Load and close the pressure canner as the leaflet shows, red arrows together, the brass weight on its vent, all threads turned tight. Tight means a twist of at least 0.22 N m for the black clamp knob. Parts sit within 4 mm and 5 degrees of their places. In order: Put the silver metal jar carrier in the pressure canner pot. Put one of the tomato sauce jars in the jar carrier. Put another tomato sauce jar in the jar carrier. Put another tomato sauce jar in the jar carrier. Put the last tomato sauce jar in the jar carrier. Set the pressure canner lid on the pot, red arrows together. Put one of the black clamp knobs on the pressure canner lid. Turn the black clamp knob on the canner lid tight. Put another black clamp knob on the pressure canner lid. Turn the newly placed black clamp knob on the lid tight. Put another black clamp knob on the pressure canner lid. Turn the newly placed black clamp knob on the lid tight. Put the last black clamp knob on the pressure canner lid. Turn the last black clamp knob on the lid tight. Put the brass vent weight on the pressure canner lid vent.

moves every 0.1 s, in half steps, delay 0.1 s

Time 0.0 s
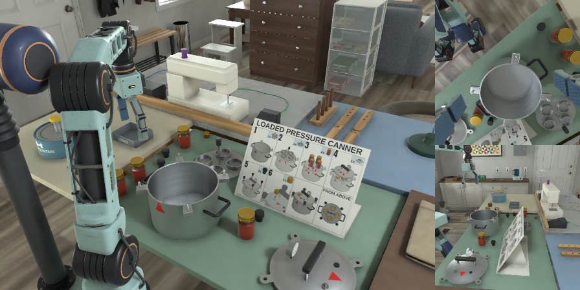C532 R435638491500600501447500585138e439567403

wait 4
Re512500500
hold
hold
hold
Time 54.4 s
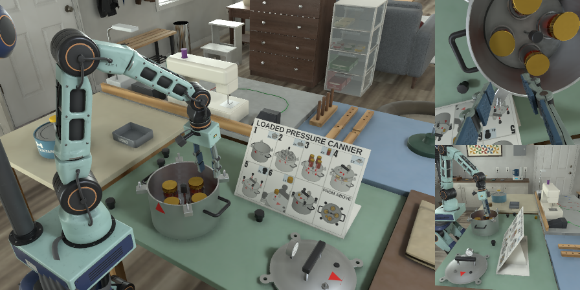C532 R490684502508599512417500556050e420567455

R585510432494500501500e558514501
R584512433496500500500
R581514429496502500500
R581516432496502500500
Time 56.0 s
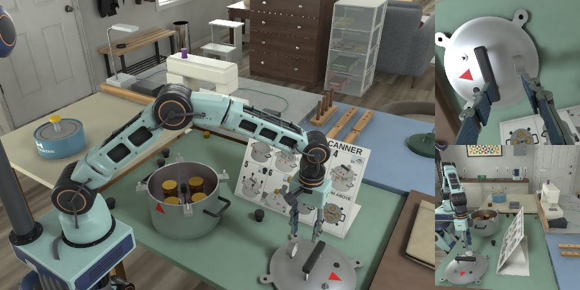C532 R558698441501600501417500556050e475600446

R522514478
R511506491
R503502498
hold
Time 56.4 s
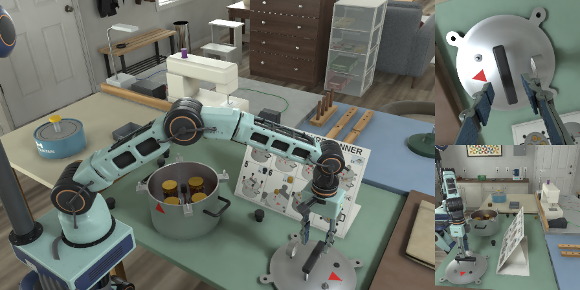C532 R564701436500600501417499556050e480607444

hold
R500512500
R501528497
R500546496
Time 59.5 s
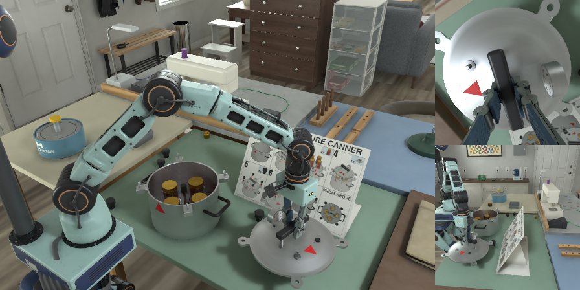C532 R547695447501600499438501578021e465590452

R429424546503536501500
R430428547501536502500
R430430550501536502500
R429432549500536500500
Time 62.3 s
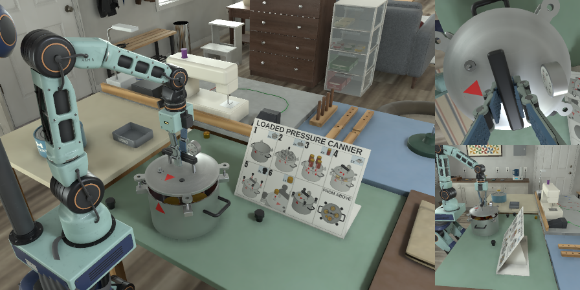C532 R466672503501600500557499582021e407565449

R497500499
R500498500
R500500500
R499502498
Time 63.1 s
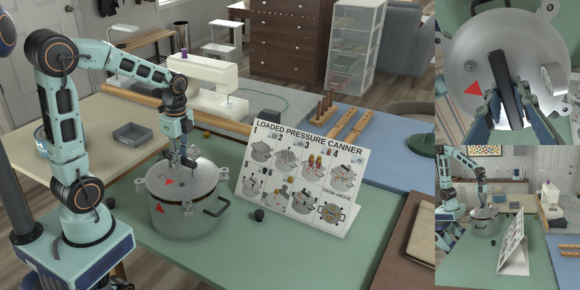C532 R466677503501600500557499582021e408565450

R500502500
R499502498
R499500498
R499500498
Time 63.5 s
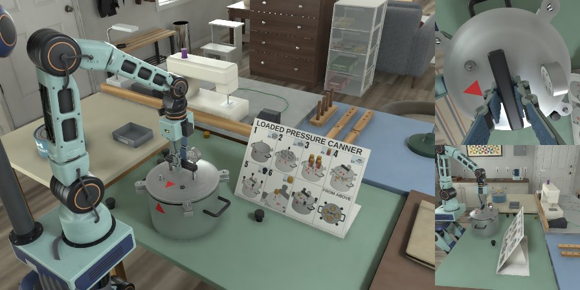C532 R466680503500600500557499582021e409565451

R500502500
R500502500
R499502498
R499502498
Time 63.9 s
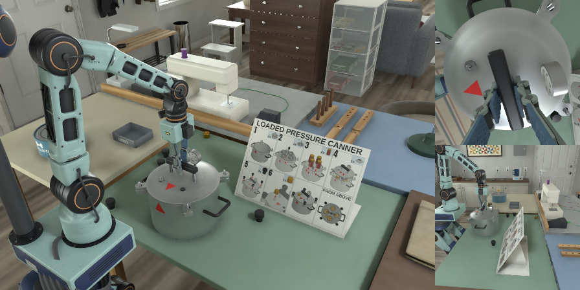C532 R466681503501600501557499582021e410565452

R500492500
hold
hold
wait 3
R499492498500500500521
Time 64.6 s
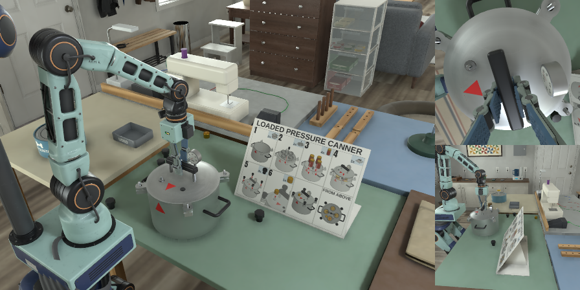C532 R466681503501600501557499582021e410565452

R499500498
hold
R499504498500502500500
hold
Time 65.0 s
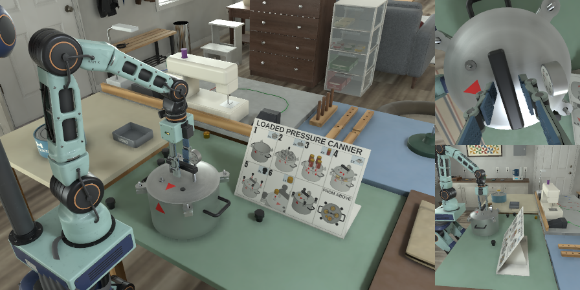C532 R466681503501600501557499582042e410565452

R498500501500500500500
hold
R500500500
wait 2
R500490500
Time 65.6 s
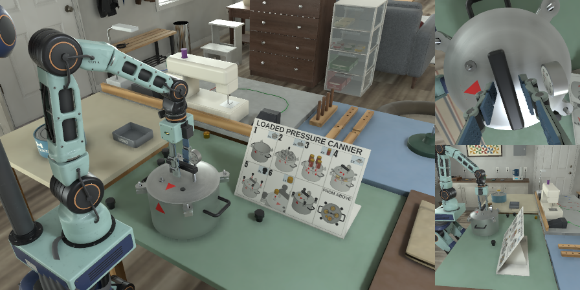C532 R466681503501600501557499582042e410565452

R500472500
R502450499500496500500
R506434499500492500516
R524432490500476500500
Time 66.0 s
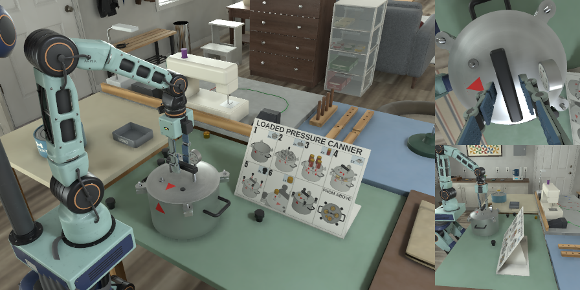C532 R466675503501600501556499583042e408565450

R553438480500456500500
R579460477500442500500
R593486481498434501500
R592512488498432501500
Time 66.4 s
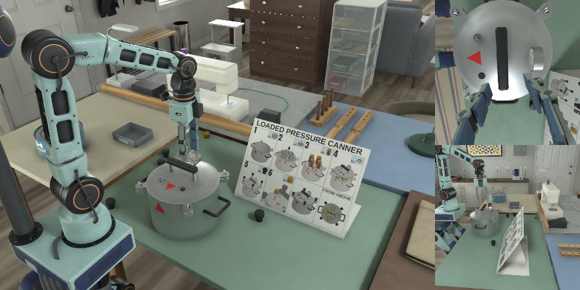C532 R477662500501600501530498595058e409565449

R590528492499432498500
R587538494501430497500
R579542496501430497500
R574548496499430498500
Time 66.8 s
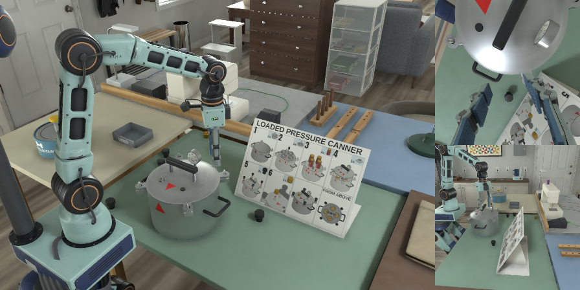C532 R496667497500600501480499598058e422568459

R571552495499430498500
R568554497501432497500
R567558496501432497500
R564564495501430497500
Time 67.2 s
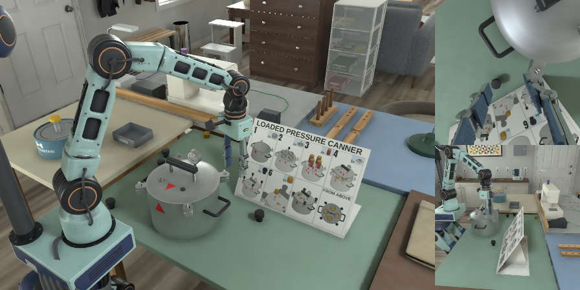C532 R512678496500600500434500575058e437574465

R560572495501432497500
R553578495501434497500
R545582494499436498500
R533580497499444498500
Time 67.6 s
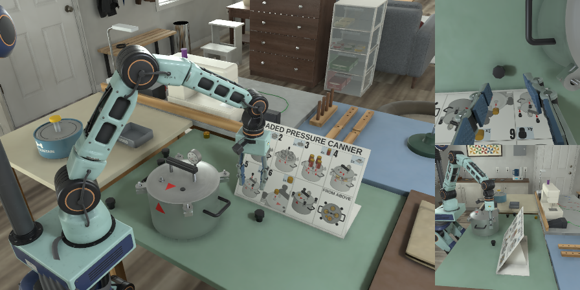C532 R525694495500600500405500533058e452582467

R520572498502456499500
R511554498502472499500
R504540500499484498500
R501524502
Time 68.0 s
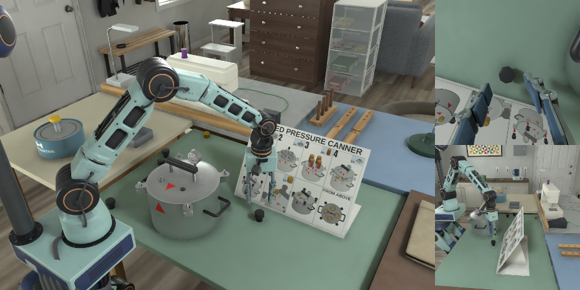C532 R530709494500600501400500500058e462590467

hold
R500500500502500499500
hold
hold
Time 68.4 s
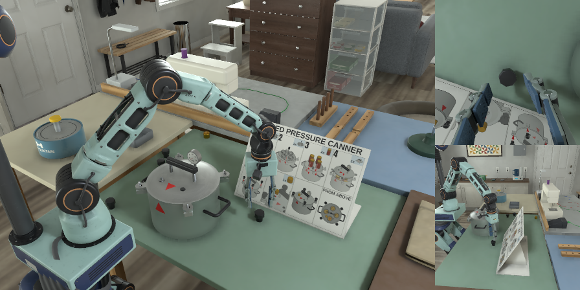C532 R530712495501600500400501497058e463591467

R500508500
R500524500
R500540500
R500548500
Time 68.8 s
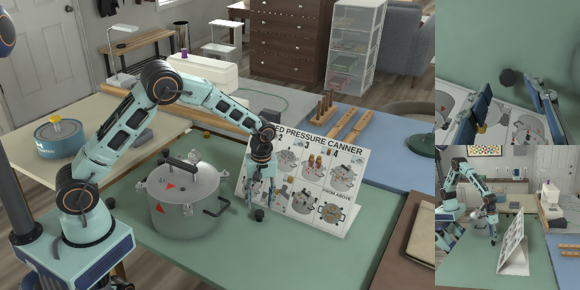C532 R530714495501600501400501497058e464592468

R500544500
R500534500
R500518500
hold
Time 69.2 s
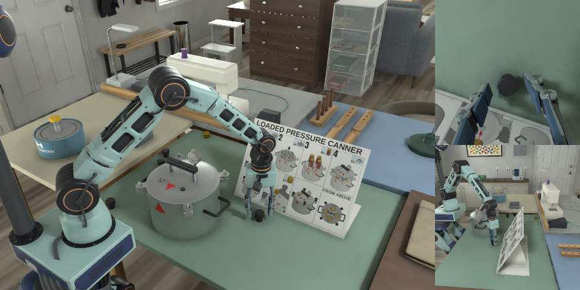C532 R530724495501600501400501497058e468597469

hold
R500500500500500500466
hold
hold
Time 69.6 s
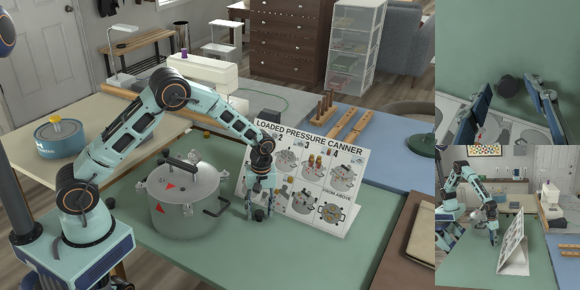C532 R530725495501600501400501497056e468597469

hold
hold
hold
hold
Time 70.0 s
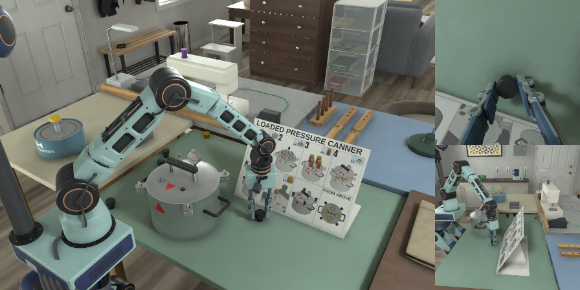C532 R530725495501600501400501497034e468597469

hold
R500480500500494500500
R500456500500484500500
R495432503500462500500
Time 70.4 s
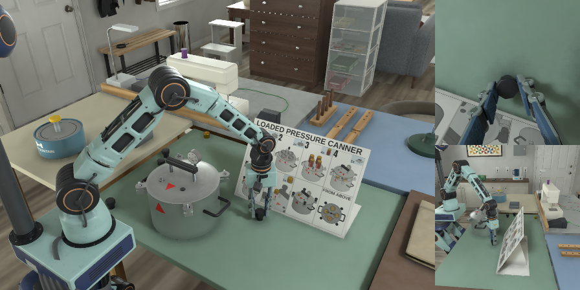C532 R530722495501600501400501493034e468596469

R491420505500442500500
R485418506498432501500
R480422509498428501500
R478430513498430501500
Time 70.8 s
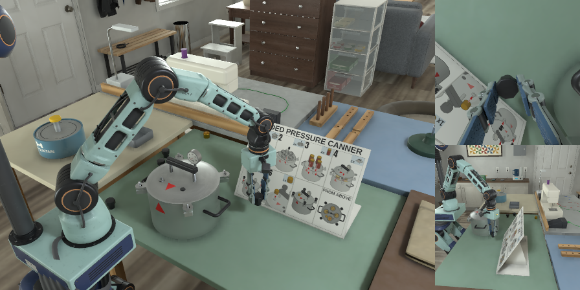C532 R528705496501600500413501451034e461588464

R474432515501428502500
R471436517501428502500
R468440516500430500500
R463442519498428501500
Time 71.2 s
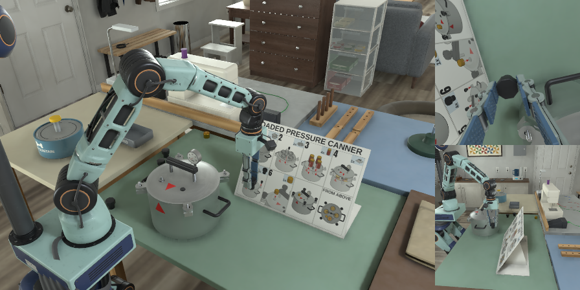C532 R522690499501600501450501413034e455582459

R458446522498428501500
R449450527501428502500
R443454529501430502500
R440468528500436500500
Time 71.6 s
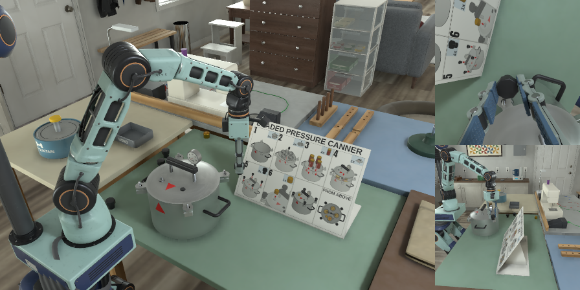C532 R512679505501600501502501400034e447577456

R442486527498446501500
R458504520499464503500
R478518510501482502500
R493516504501492502500
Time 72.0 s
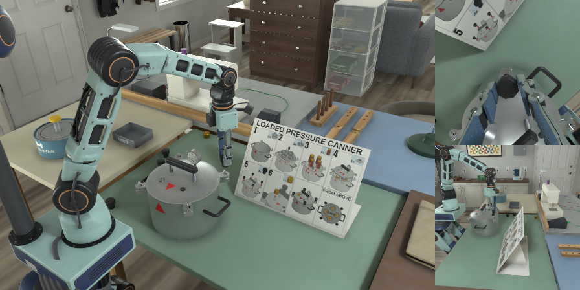C532 R501677510501600500536500407034e440573455

hold
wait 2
R502502499
R502506499
R499508498
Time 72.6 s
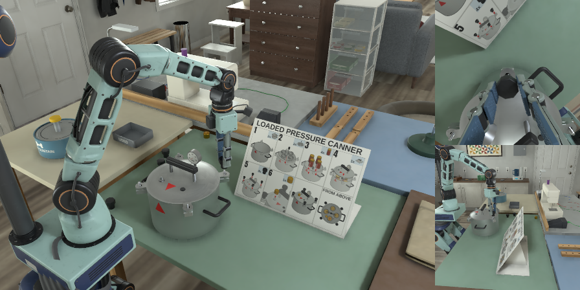C532 R501678510500600500538500408034e441574455

R499508498
R500508500
R500510500
R500512500
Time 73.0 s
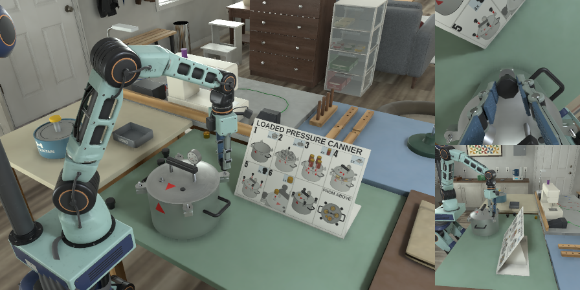C532 R501680510500600500538500407034e441574455

R500512500
R500510500
R500510500
R500512500
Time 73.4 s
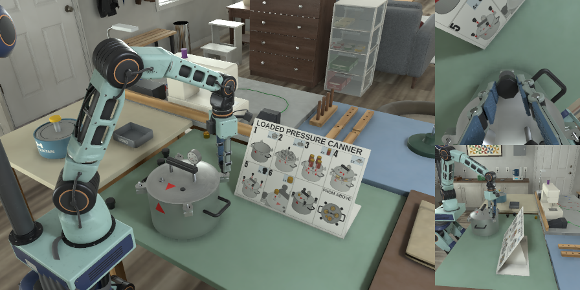C532 R501682510500600500538500407034e442574456

R500512500
R500510500
R500500500
hold
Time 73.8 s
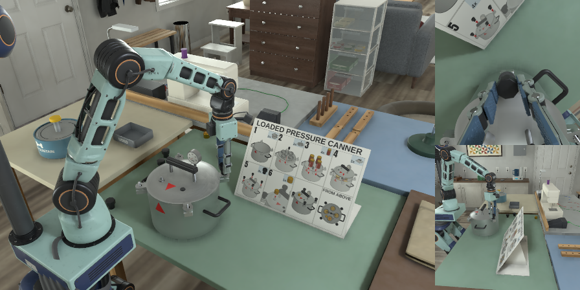C532 R501684510500600501538500407034e443575456

hold
hold
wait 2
R501500502499546498500
R501502502499590498500
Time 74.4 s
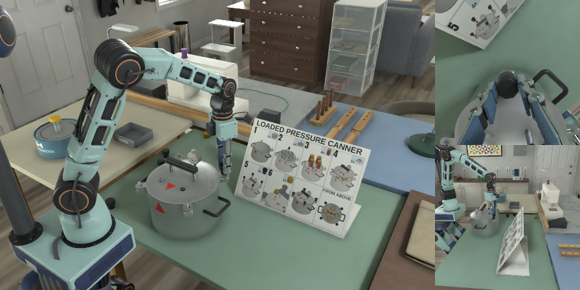C532 R501684510500600501538500407034e443575456

R501502502499606498500
R500502500499606498500
R500502500499608498500
R501502502500608500500
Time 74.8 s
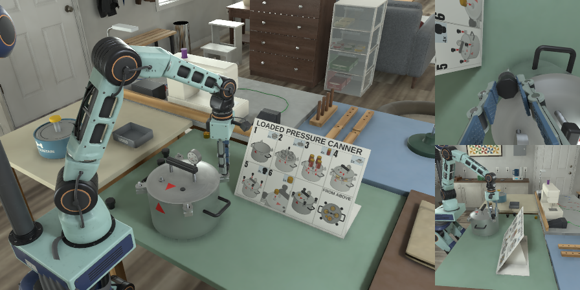C532 R501684510501600500467501406034e441574459

R501502502500608500500
R501502502500610500500
R501502502500608500500
R501502502500608500500
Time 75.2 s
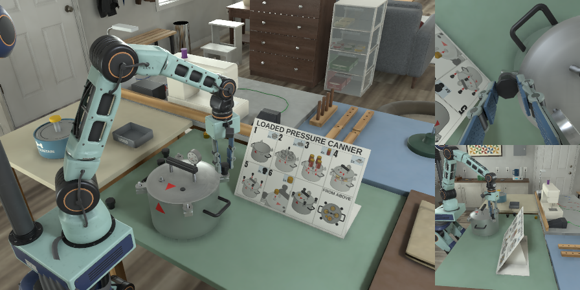C532 R501684510501600500409501459034e439574462

R501502502502606499500
R501502502502608499500
R501500502500606500500
R501500502500610500500
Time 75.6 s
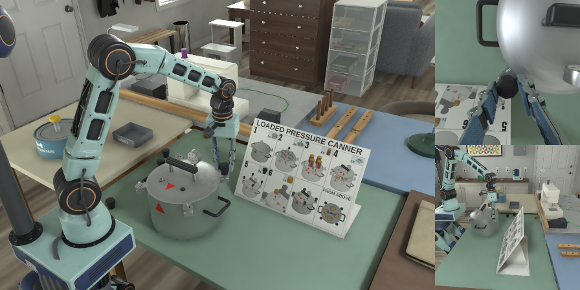C532 R501684510501600500407501538034e437574465

R499500503500610500500
R499500503500608500500
R499500503502608499500
R499500503502608499500
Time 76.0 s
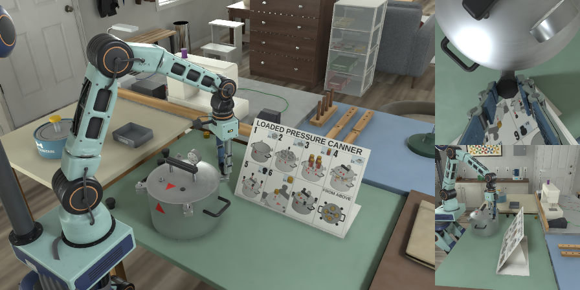C532 R501684510501600500464500593034e435574468

R499500503500608500500
R499500503500608500500
R499500503502608499500
R499500503502608499500
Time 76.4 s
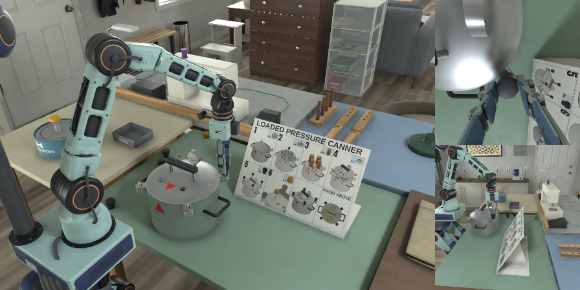C532 R501685509501600500542500591034e433574471

R500500504500606500500
R500500504502608499500
R500500504502606499500
R500500504502606499500
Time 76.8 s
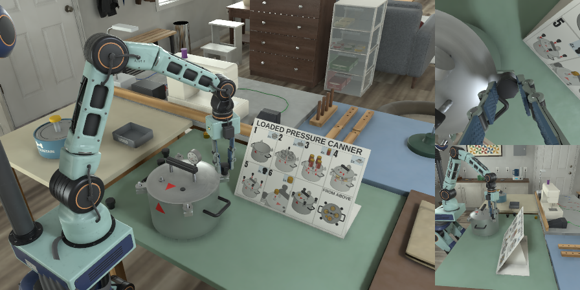C532 R501685509501600500595499531034e431574474

R500500504502610499500
R500500504502608499500
R500500504502608499500
R500500504502602499500
